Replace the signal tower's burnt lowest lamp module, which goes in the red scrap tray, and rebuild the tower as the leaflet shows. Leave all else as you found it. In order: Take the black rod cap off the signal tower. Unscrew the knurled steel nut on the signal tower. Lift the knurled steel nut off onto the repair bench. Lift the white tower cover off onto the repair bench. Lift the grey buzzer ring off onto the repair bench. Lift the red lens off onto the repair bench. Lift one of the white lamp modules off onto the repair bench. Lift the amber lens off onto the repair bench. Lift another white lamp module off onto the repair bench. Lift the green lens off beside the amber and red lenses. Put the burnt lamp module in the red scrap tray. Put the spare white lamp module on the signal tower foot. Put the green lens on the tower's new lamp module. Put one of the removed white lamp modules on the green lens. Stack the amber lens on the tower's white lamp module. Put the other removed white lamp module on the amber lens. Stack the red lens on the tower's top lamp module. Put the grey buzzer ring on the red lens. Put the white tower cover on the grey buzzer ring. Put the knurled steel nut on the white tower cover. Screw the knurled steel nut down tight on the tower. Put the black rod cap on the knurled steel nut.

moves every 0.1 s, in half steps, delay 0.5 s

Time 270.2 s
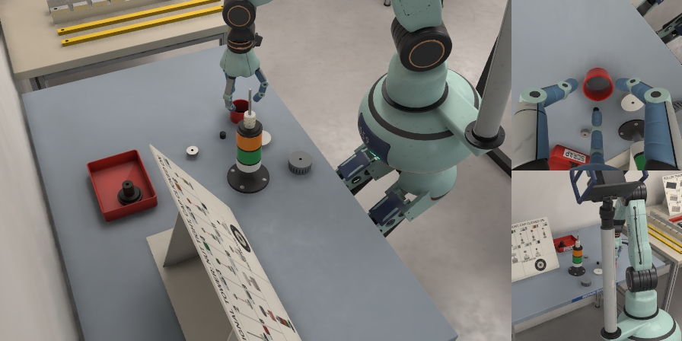C548 R492715509500600500555500417065t500460647i535520647m465521646e554592509

R503522500
R500514500
R500506500
hold
R500500500
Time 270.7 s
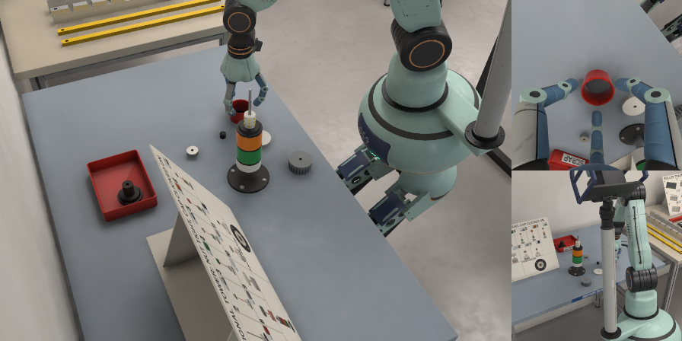C548 R493720509500600500555500417065t500460647i535520647m465521646e552594509

hold
Rt500505500i495498500m504497500
hold
Rt500505500i495498500
Rt500505500i495497500m504498500
Rt500505500i496497500m504498500
Rt500505500i499499500m504498500
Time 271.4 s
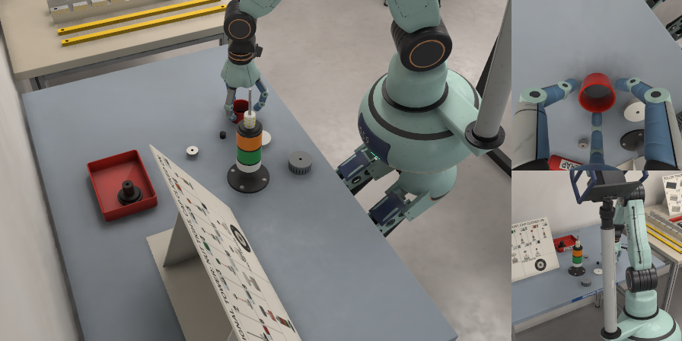C548 R493723509500600500555500417065t500460647i535520647m465521646e550595508

Rt500503499i496497499m504498499
Rt500506498i491495497m508495498
R500498500t500509497i487492495m511493496
R500482500
R498460499i489493496
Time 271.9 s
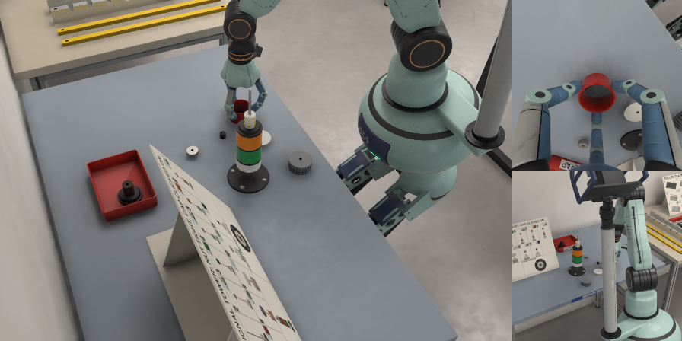C548 R493723509500600500555500417053t500467647i530517647m469518647e550595508

R501432493i489494496
R502410486
R505402473
R505404460
R504406449
R505408444
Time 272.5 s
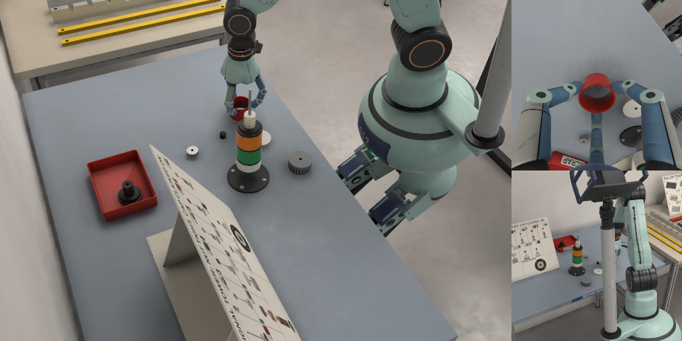C548 R493719509500600500555500417050t500468647i528516646m470517646e552594509

R506414443
R506414440
R506414437
R506414437
R507416435
